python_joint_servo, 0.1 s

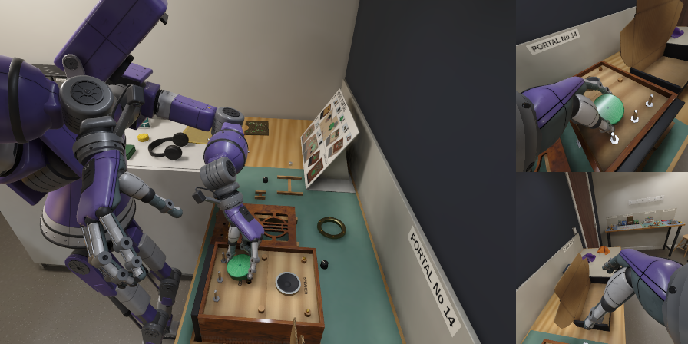R joints 42 140 -5 141 -95 78 -26, 324 -405 1324, 65 -12 -75, -14 -99 4, 96, tips 15 -12 123, 21 106 124, 4 106 125, -13 107 122. L joints 87 6 -86 98 44 -65 83, 412 -210 1033, -15 -33 -93, -93 37 2, 30, tips 18 -22 128, 46 -89 124, 6 -45 63, -10 -43 56. Torso joints 512. Base. Camera 474 -675 1641, -4 81 -58, 100 6 2
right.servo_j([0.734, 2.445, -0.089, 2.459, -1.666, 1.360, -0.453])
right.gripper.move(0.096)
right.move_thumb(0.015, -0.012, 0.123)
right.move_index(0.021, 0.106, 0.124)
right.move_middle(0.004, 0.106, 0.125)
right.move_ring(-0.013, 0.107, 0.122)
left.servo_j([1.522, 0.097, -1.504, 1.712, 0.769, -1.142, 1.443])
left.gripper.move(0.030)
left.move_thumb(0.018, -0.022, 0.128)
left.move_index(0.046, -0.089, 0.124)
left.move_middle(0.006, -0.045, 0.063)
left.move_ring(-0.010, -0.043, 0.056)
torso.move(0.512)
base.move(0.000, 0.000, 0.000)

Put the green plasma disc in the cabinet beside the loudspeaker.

right.servo_j([0.734, 2.446, -0.087, 2.459, -1.665, 1.360, -0.453])
left.servo_j([1.530, 0.106, -1.517, 1.698, 0.787, -1.069, 1.332])
left.gripper.move(0.019)
left.move_thumb(0.018, -0.049, 0.120)
left.move_index(0.020, -0.046, 0.117)
left.move_middle(0.006, -0.044, 0.069)
left.move_ring(-0.010, -0.041, 0.061)
